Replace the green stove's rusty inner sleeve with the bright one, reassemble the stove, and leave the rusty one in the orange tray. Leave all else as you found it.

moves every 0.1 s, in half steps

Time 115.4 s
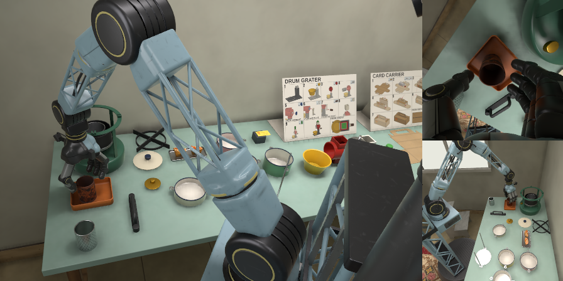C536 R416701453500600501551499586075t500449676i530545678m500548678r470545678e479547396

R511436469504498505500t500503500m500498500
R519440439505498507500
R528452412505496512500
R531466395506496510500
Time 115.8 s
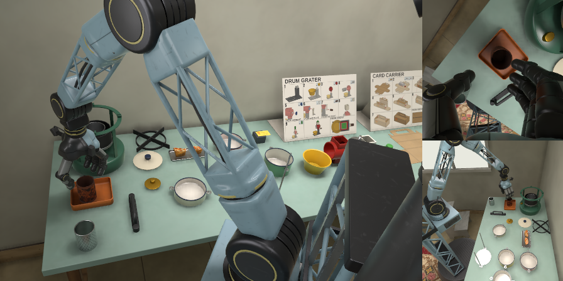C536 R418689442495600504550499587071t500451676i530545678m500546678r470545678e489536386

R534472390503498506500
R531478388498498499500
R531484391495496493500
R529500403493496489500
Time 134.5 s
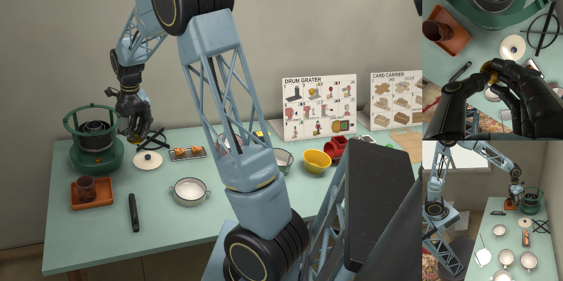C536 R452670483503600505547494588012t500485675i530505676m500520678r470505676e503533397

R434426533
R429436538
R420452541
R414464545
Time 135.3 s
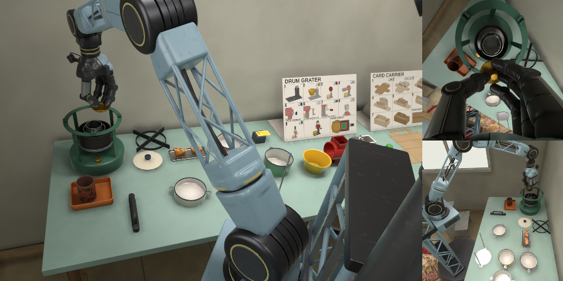C536 R418652501503600505547494588012t500485675i530505676m500520678r470505676e486548407

R446544529e446574549
R472558516e459560539
R492556507m500489497e470546527
R497544501
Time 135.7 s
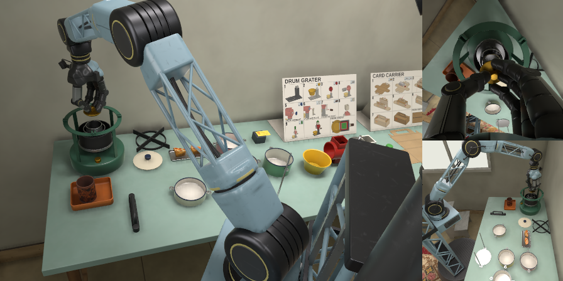C536 R410663505503600505547494588012t500484675i530505676m500520679r470505676e480557413

R501524498
hold
hold
hold
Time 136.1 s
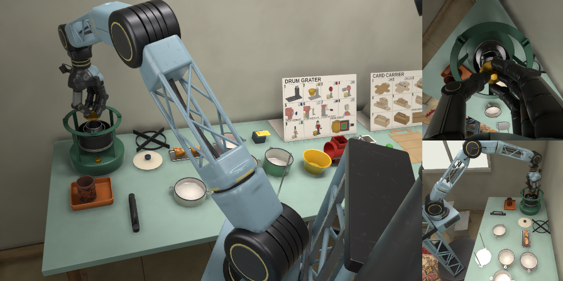C536 R410666505503600505547494588012t500484675i530505676m500520679r470505676e480557414

R504518500
R504534500
R504540500
R503532499502500501500
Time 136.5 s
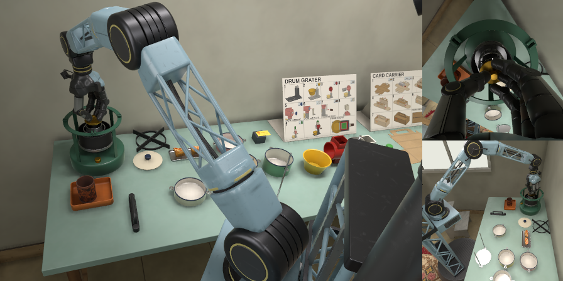C536 R410672505503600505547494588012t500484675i530505676m500520679r470505676e479559415

R503524499
R503522499
R503514499t500505499i500499500m500489496r500499500
hold
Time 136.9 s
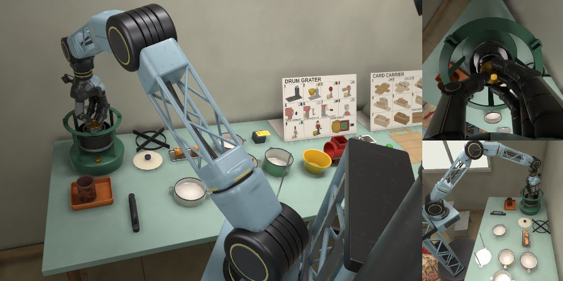C536 R410675505503600506547494588012t500483676i530505676m500519678r470505676e478560415

hold
Rt500507498m500489496
Rt500506498m500492497
Rt500502499m500497499
Rt500499500i500501500m500501500r500501500
hold
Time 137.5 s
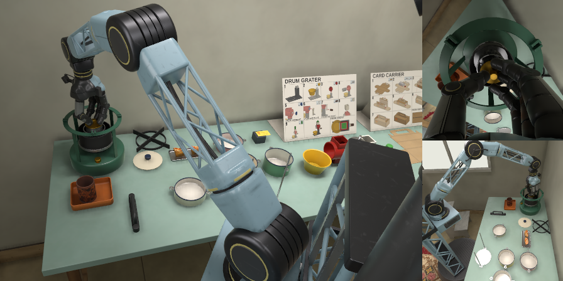C536 R410675505503600506547494588015t500482676i530505676m500521679r470505676e478560415

Rt500499500i500502500m500501500r500502500
R503500499t500499500i500502500m500501500r500502500
R503496499t500497500i500504500m500503500r500504500
R503486499t500492500i500510501m500506500r500510501
R503470499t500490499i500516501m500508499r500516501
R504454498t500494499i500514501m500505499r500514501
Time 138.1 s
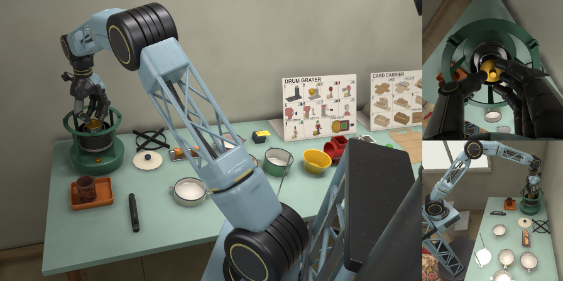C536 R410672505503600506547494588027t500476676i530514677m500526678r470515677e478559415

R504444498t500498500i500509501m500501500r500509501
R503448499
R501464498m500497500
R501482498i500501500m500497500
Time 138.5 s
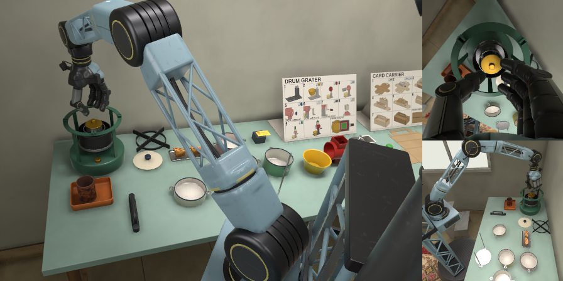C536 R410662505502600506547494588030t500474676i530523678m500527678r470523678e480556413

Rm500497500r500501500
hold
hold
R503500499t500497501i500506502m500503501r500506502
Rt500481506i500523504m500519505r500523504
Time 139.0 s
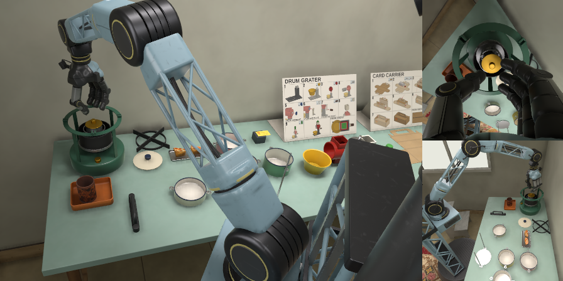C536 R410662505503600506547494588028t500473676i530525678m500525678r470525678e480556413

Rt500457506i500557503m500542505r500557502
Rt500441500i500579488m500556500r500578488
Rt500454496i500568480m500547495r500568480
Rt500473494i500538482m500527494
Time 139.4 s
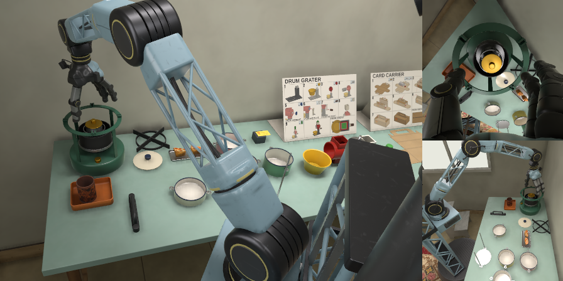C536 R410662505503600506547494588135t500421681i530602673m500580682r470601673e481556413

Rt500485494i500516489r500516489
Ri500513490r500512490
Rt500495498
R511500504500502500500t500501499m500497499r500507495
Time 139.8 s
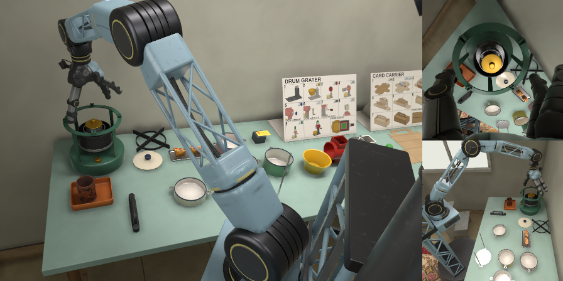C536 R410662505503600506547494588152t500408676i530624658m500590679r470622659e480556413

R526496515502506501500t500506500m500494500
R544492528505510503500t500509500m500491500
R555490537508514502500t500510500m500490500
R563490544508516502500t500510499m500490499
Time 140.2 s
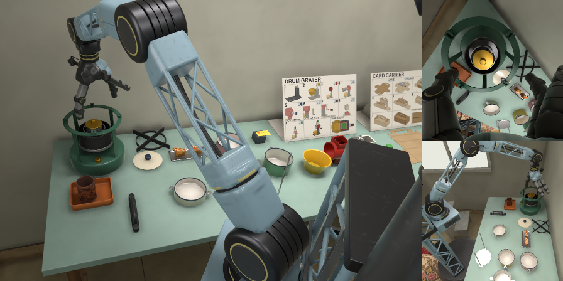C536 R417660510502600508553492585139t500417676i530624658m500580679r470625657e484554413

R564492545508516502500t500508499m500490499
R566490546509516505500t500507499m500490499
R565492543509516505500t500506500m500490500
R565494543510516503500t500507500m500489500
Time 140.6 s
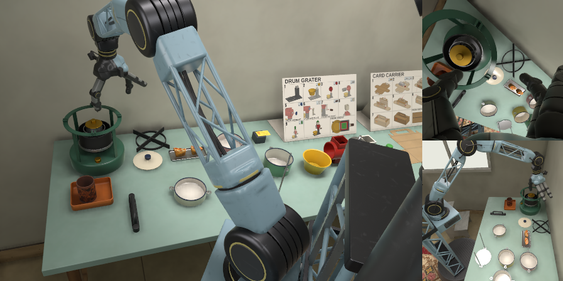C536 R430658519501599514562489578117t500426676i530624658m500567678r470625657e489550414

R565496543510516503500t500508500m500489500
R564496545509516505500t500508500m500489500
R564498545509516505500t500509500m500494500
R564506545510518506500t500509500m500494500
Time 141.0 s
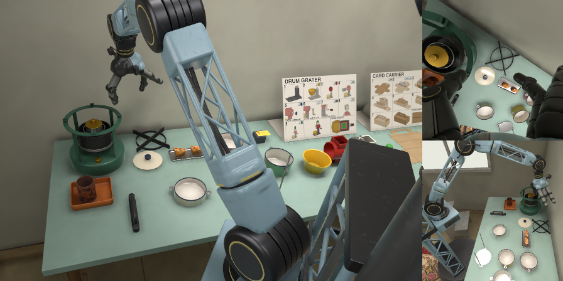C536 R443658529500598519571487569096t500435676i530624658m500554678r470625657e493548415

R564510542510518506500t500509500m500496500
R562520541512520507500t500509500
R556534539511522509500t500498500m500498500
R544550532511522509500t500501500i500499501m500492500r500498502
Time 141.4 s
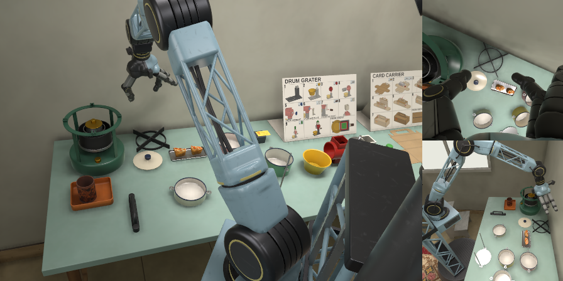C536 R455662537498596527581486557084t500443676i530624658m500551678r470625657e496548417

R531562523511520509500t500499500i500501499m500499501r500499500
R520574514511518509500t500504500
R511578509509518508500t500504500i500501499m500503500r500501499
R507578504509516508500t500505500
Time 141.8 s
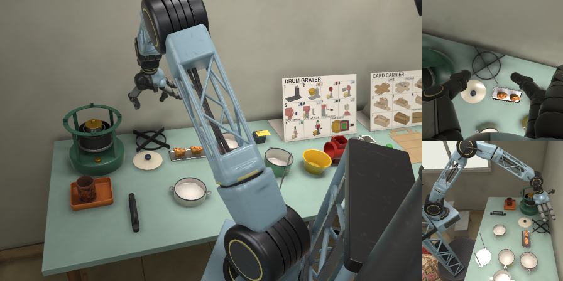C536 R459675542497594534589487545082t500444676i530624658m500549679r470620661e494552420

R502580501509516508500t500501500m500499500
R500578500508516510500t500504499i500499500m500493499r500502498
R498578499508516510500t500501500i500502498m500501500r500503497
R501578498508514510500t500502500m500502500r500504496
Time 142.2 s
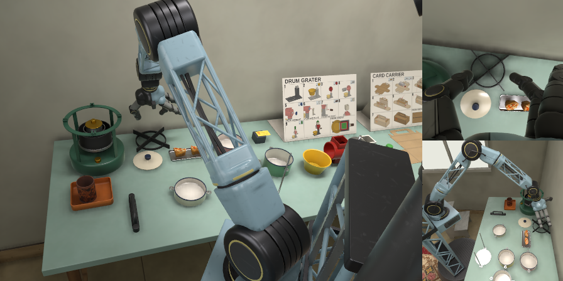C536 R459691542495592539594490534076t500447676i530620661m500546678r470621661e489558423

R500578496508514510500i500503497
R501570498508512507500i500505496
R501558498504508505500
R501536498r500503497
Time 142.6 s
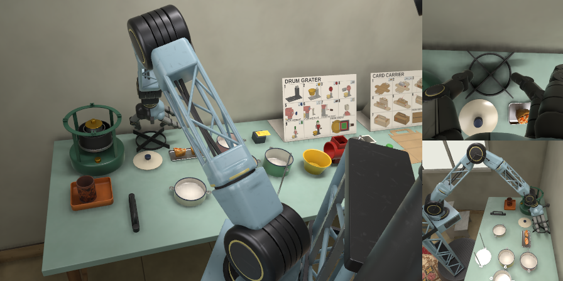C536 R459705542495590543596493525078t500448676i530623659m500549678r470621660e485564427

R503516499i500503497
hold
R501500498r500503497
hold
hold
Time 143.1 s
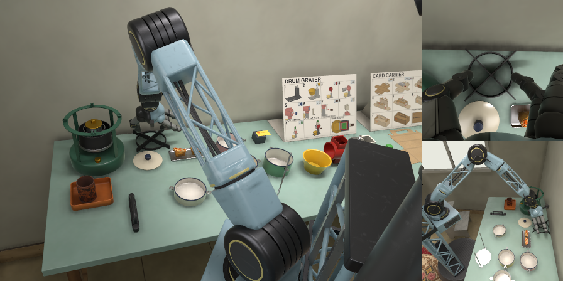C536 R459707542494590544597494525078t500448676i530622659m500549678r470619662e485565428

R503510499t500502500i500502498m500498500r500505495
R503518499t500505500m500495500
R503524499
R503524499t500505500i500503497m500495500
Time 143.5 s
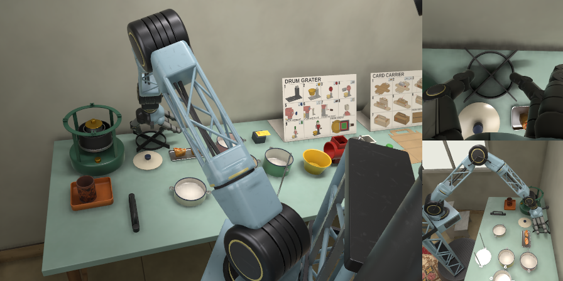C536 R459710542494590544597494525071t500451676i530621660m500546678r470619662e485566429

R503524499t500505500m500495500
R503524499t500505500m500495500
R503522499t500505500m500495500
R503520499t500505500m500495500
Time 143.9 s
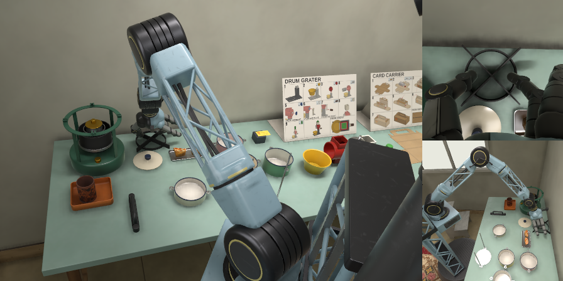C536 R459715542494590544597494525061t500456676i530621660m500540678r470619662e484569431

R503520499t500505500m500495500
R503520499t500505500m500495500
R503520499t500505500m500495500
R503516499t500505500m500495500
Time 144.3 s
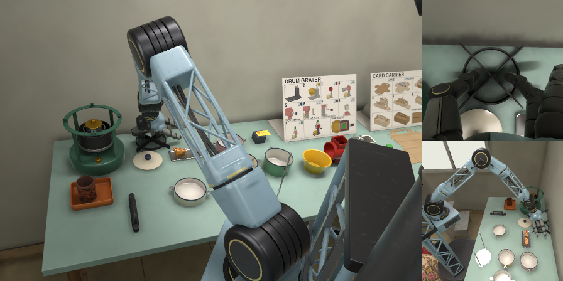C536 R459719542494590544597494525050t500461676i530621660m500535678r470619662e484571432

R503510499t500505500m500495500
R503504499t500505500m500495500
Rt500506500m500495500
Rt500506500m500495500
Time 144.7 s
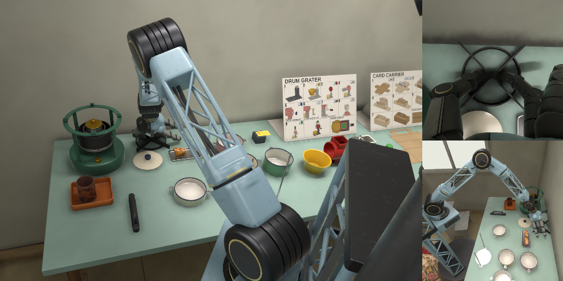C536 R459720542494590544597494525038t500467676i530621660m500529678r470619662e484572433

Rt500506500m500495500
Rt500506500m500495500
Rt500505500m500495500
Rt500505500m500495500
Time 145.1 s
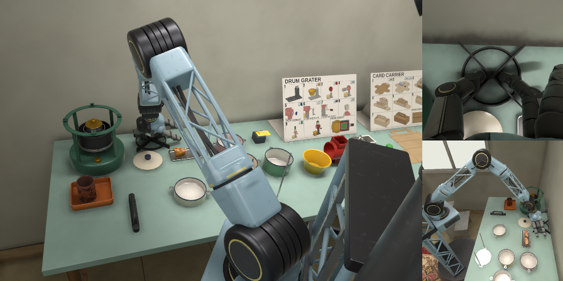C536 R459720542494590544597494525026t500474676i530621660m500523678r470619662e484572433

Rt500505500m500495500
Rt500505500m500495500
Rt500505500m500495500
Rt500505500m500495500
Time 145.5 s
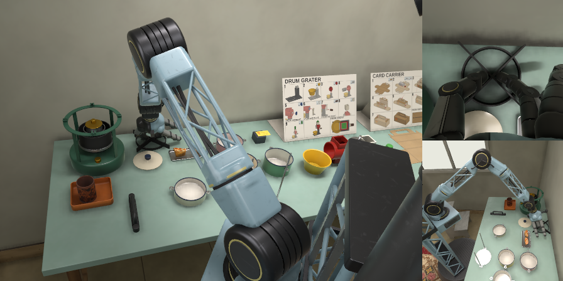C536 R459720542494590544597494525015t500479676i530621660m500517678r470619662e484572433

Rt500501500m500498500
Rt500504498i500503498m500493497r500504496
Rt500507497i500498502m500488495r500499500
Ri500493506r500495504
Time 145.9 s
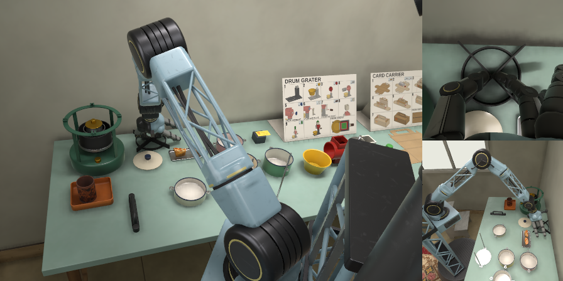C536 R459720542494590544597494525010t500481676i530621661m500515678r470616665e484572433

Rt500507498m500489496r500494504
Ri500492506r500496503
Ri500493505r500498501
Ri500494504
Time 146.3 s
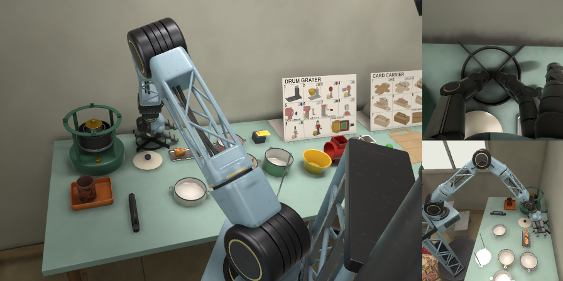C536 R459720542494590544597494525010t500481676i530611668m500515678r470607671e484572433

R503498499i500494504r500501499
R503488499i500495503
R503474499i500495503e489500491
R503452499t500508497m500488495r500504497e491488483
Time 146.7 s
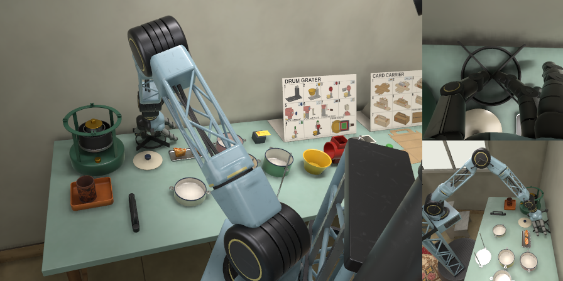C536 R459717542494590544597494525010t500481676i530605672m500515678r470604673e484571432

R503438499t500509496i500496502m500485494e491482476
R501442498t500511496m500483493e488486477
R502458497t500512495i500497501m500481491e487496483
R503478499t500514494i500497501m500479490e483506493
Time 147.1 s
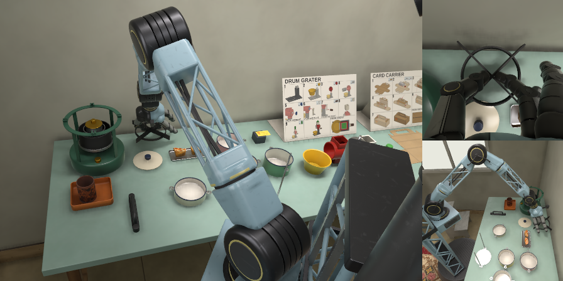C536 R459707542494590544597494525009t500482675i530601674m500514678r470602674e486565428

Rt500515494i500496502m500476489e480514498
Ri500495502
hold
R502496497i500497501
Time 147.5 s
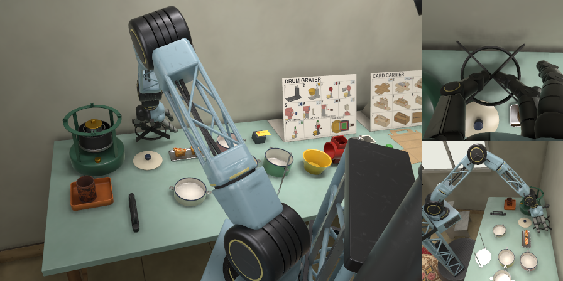C536 R459706542494590544597494525008t500482675i530595676m500514678r470602674e486564428

R502480492500496500500
R500458484500492500500
R500428477500486500500
R497408470498482499500
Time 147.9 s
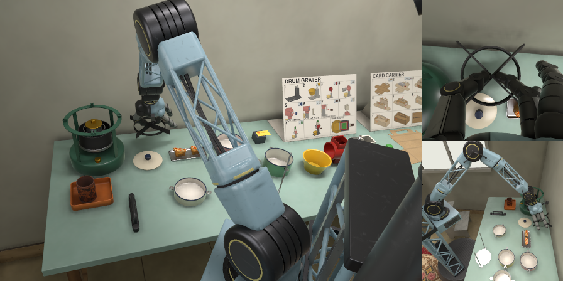C536 R458696539492590543595493532008t500482675i530595676m500514678r470602674e489558424

R493392473498480499500
R487390474497478498500
R480388479497478498500
R473390479498476499500e525468473
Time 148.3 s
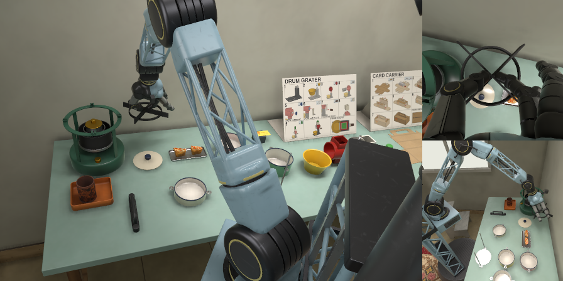C536 R454674534487591540589493546008t500482675i530595676m500514678r470602674e498546415

R459400471498474499500e521474475
R446412462498472499500
R428432449498472499500
R418448443500472500500
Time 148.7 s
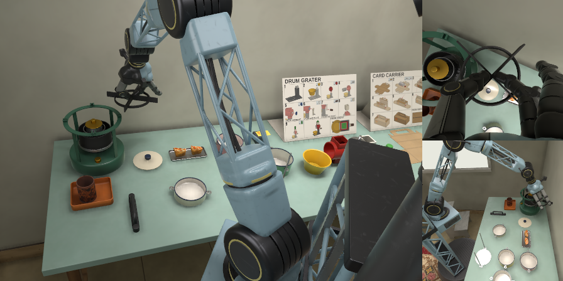C536 R442658526480591536578492562008t500482675i530595676m500514678r470602674e504538408

R415466436500472500500
R415478436502474501500
R412492432502474501500
R413504435502472501500
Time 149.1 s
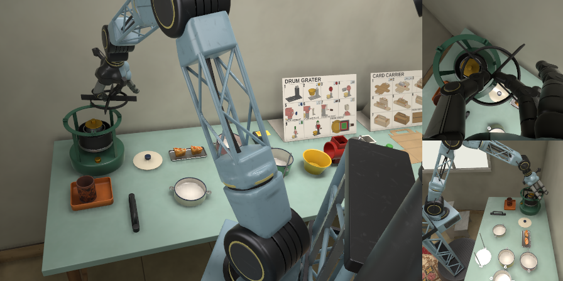C536 R423654513474591533565491576008t500482675i530595676m500514678r470602674e502536403

R422522443502470501500
R441540454502472501500
R468550472501480503500
R488544488501490503500
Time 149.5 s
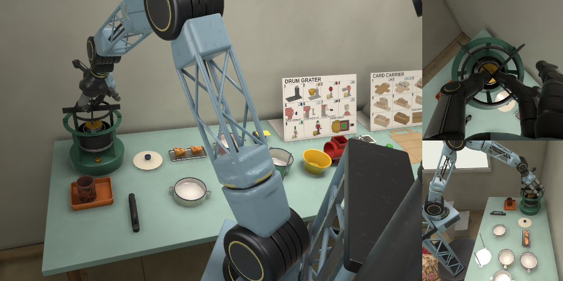C536 R412662505468590529551490585008t500482675i530595676m500514678r470602674e500538404

R501524498
hold
hold
R504500500
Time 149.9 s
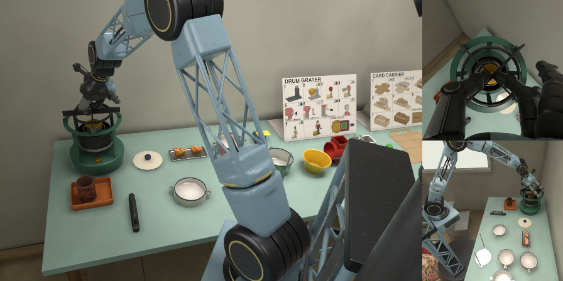C536 R412664505467590529551490586008t500482675i530595676m500514678r470602674e499539406

hold
hold
R503506499500498500500
R503514499
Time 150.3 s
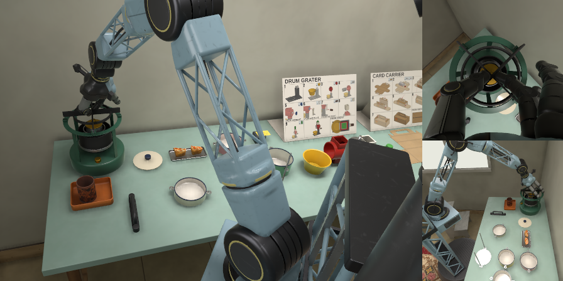C536 R412665505467590529550490586008t500482675i530595676m500514678r470602674e499540406

R503520499
R501516498
R503514499
R503514499
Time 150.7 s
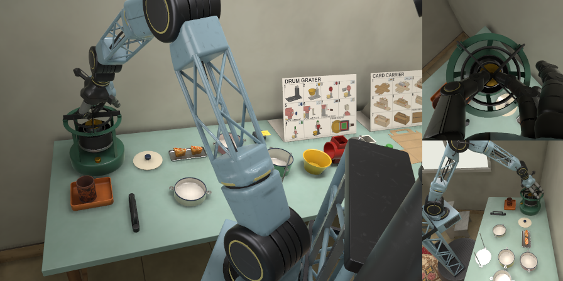C536 R412669505467590529550490586008t500482675i530595676m500514678r470602674e498541408

R504512498
hold
hold
R503500499
R503502499t500511496m500482492r500505497
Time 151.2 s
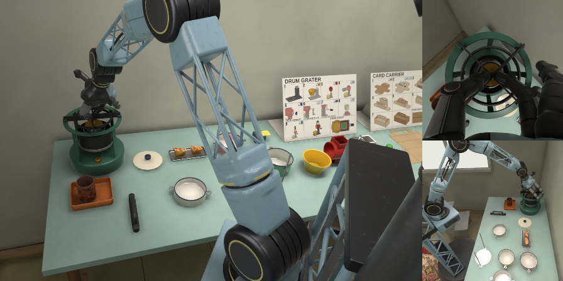C536 R412670505467590529550490586008t500483675i530595676m500514678r470602674e498541408

Rt500504499m500494498r500502499
R503500499t500499500m500501500r500501500
hold
Rt500499500
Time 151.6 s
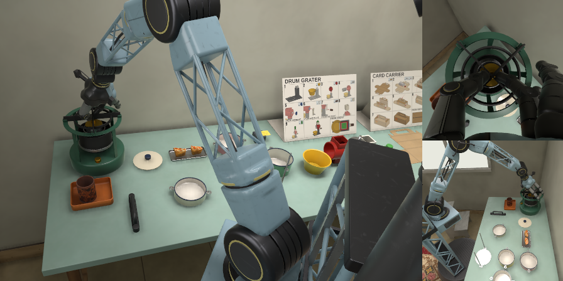C536 R412670505467590529550490586012t500481676i530595676m500516678r470602674e498541408

Rt500499500m500500499r500498501
R502498501t500497500i500505497m500504500r500502499
R503482499t500492500i500514493m500508500r500510494
R503462499t500487500i500517491m500512500r500513491
R507440495t500490500i500516490m500508500r500516488
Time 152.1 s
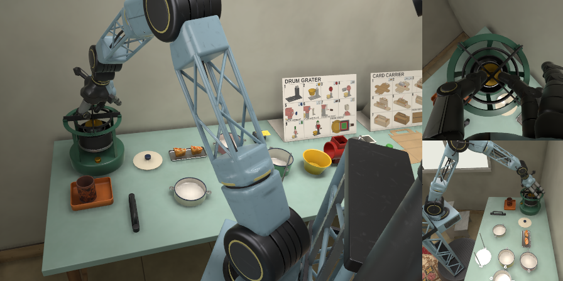C536 R412666505467590529550490586026t500474676i530607670m500523678r470609670e499540407

R515430490t500496500i500515489m500504500r500512491
R529424478i500512491r500508494
R544422465i500509493r500505495
R552422459t500501500r500505496
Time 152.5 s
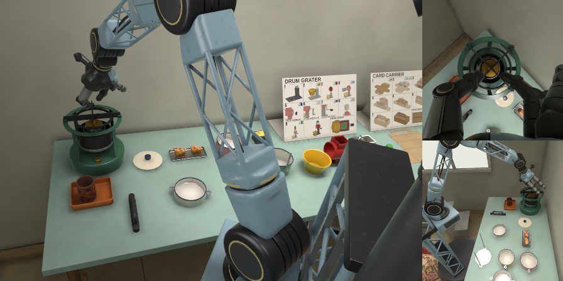C536 R416652501467590529550490586034t500470676i530623659m500527678r470620662e506533399

R550430458t500501500e536470466
R540446468i500501499r500503497e525482477
R529464478r500505496
R514484487
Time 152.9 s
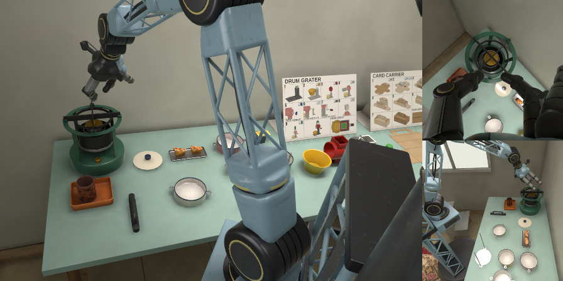C536 R425640494467590529550490586033t500470676i530624657m500527678r470620661e516526390

R506496494
Rr500503497
hold
hold
